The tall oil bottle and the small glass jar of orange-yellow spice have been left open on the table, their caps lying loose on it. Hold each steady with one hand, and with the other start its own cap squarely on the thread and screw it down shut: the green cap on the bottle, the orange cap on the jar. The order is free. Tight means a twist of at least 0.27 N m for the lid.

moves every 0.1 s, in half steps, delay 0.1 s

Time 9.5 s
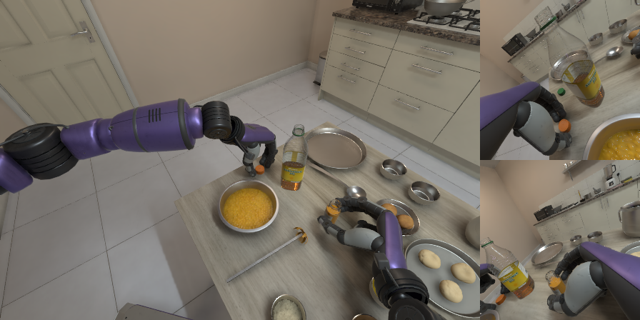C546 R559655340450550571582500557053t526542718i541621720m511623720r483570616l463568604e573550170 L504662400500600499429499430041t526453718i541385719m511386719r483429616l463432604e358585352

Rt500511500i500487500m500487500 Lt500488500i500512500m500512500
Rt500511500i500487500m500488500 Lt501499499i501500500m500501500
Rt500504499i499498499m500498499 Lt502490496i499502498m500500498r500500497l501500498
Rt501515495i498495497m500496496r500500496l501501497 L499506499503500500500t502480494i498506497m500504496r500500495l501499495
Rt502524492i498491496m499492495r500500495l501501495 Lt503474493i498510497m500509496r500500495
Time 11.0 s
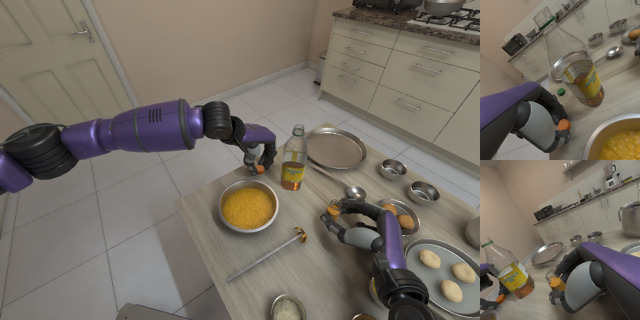C546 R559655340451550571582500557035t526551717i541611720m511613719r483572600l462572590e573550170 L504662400500600500429500430028t526447717i542391719m511394718r483428600l462428590e359585352

Rr499503499 Lr499497499l500499499
R500498497
hold
hold
R490478499 L493492499
R476458499 L487480499
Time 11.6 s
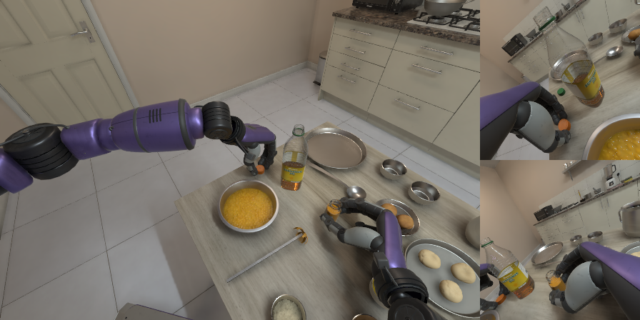C546 R559655340451550571582500557035t526551717i541611720m511613719r482574599l461573589e573550170 L504662400500600500429500430028t526447717i542391719m511394718r482425598l461427589e359585352

R458440503 L483466497e494492503
R441434503 L477460497501498499500e489486509
R431442507 L470458496500498500500
R424450512500496500500 L460458497499496501500
R422454513501492501500e502460561 L455452497499490501500
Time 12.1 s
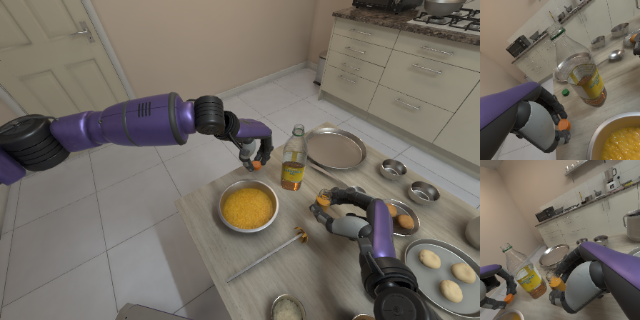C546 R547642342452551571583500556035t526551717i541611720m511613719r482574599l461573589e569536172 L499655400501600501430501429028t526447717i542391719m511393718r482425598l461427589e352580356

R421458514501486501500e500456568 L450452493497484503500
R421464517501476501500e509488551 L446454492497478503500
R419470519501470501500 L443460495496474504500
R422472519503470503500 L445460493496468504500
R421474517503472503500 L443460492496466507500
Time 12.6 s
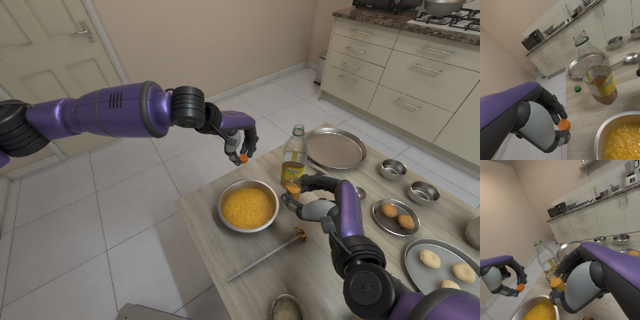C546 R525632347442552563573500568035t526551717i541611720m511613719r482574599l461573589e567526181 L486643399503600502443503418028t526447717i542391719m511393718r482425598l461427589e340572362

R419476519503474500500e527534549 L442460490496464507500
R419482519503476500500e526528562 L442462490496462507500e511474491
R418486520503476500500e529540568 L441466489497460508500e518474490
R419490519504476501500e531544568 L441464489497458508500e520478489
R427492517503480503500e529540568 L446468486494460509500e524484487
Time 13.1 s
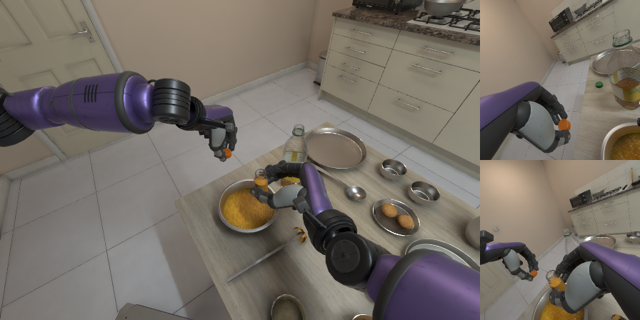C546 R501628352428551546554501584035t526551717i541611720m511613719r482574599l461573589e572532189 L470633397504600502475503403028t526447717i542391719m511393718r482425598l461427589e335563363

R432494514503484503500 L449472489496462510500
R436496513504484501500 L453476487496466510500
R442498513504486501500 L458476486497468508500
R445500513504488501500 L458476489497468508500e525464480
R445500513504488501500 L456478487496468510500e528458477
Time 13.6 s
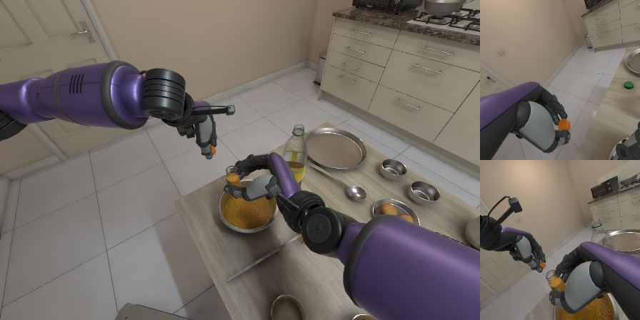C546 R481628357420551531536501593035t526551717i541611720m511613719r482574599l461573589e576539203 L457626394503600502510501401028t526447717i542391719m511393718r482425598l461427589e336558362

R446502511501488501500e507522578 L459474487496468513500e534476477
R448504513501488501500e503518579 L463478486496470513500e538482479
R448506513504488501500 L463482486494470514500e538476473
R452506511504490501500 L463482486496472513500e534482477
R456506510503492503500 L466480486494474511500e531496483
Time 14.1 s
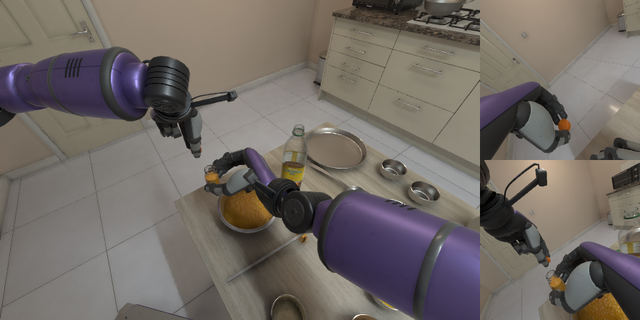C546 R464629360416551517521501598035t526551717i541611720m511613719r482574599l461573589e578544219 L446622392497600499539500408028t526447717i542391719m511393718r482425598l461427589e340547357

R456506510503492503500 L467484487494476511500e528506486
R459508513504492501500 L469484489493476510500e531502486
R462508510504492501500 L469486486492478511500e527484479
R459506510501492501500 L467486487493478510500e527468473
R449512514501494501500 L460484483492474511500e528458466
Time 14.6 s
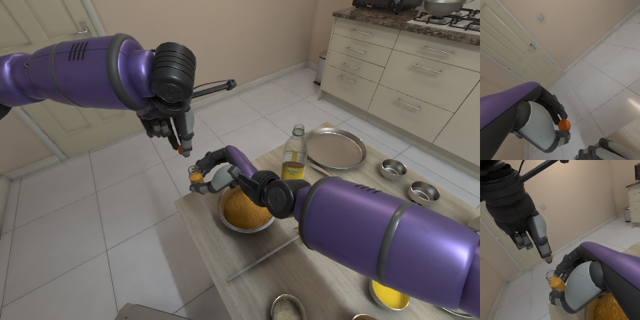C546 R451632363414551507508501600035t526551717i541611720m511613719r482574599l461573589e580555231 L436618388492599494559500419028t526447717i542391719m511393718r482425598l461427589e343541354

R432518520504492501500 L450480476490470513500e530448459
R421526517504494501500 L446478475489468511500e527450459
R422528516 L448480473489468511500e527460462
R425526516501506501500 L452486469489472511500e524476470
R425530516 L456494465487478510500t504477493i498513496r500499499e520490483
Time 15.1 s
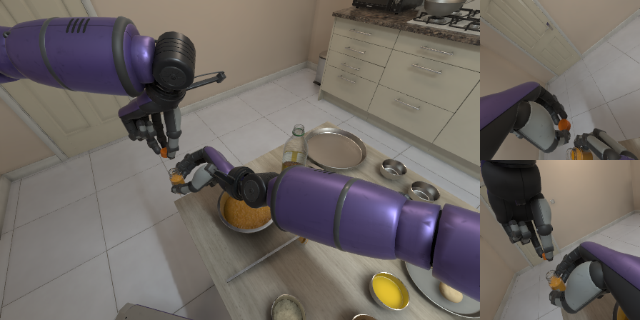C546 R432638367413550499499501600035t526551717i541611720m511613719r482574599l461573589e574555253 L424614382487598483579500439028t526447717i542391719m511393718r482425598l461427589e344524344

R435530514 L466506466489484509500e517506494
R451526510 L477512475493488507500e518520501
R473516504e459486558 L489518480494492506500e520534508
L499520484496496504500
R501496501 L500516489
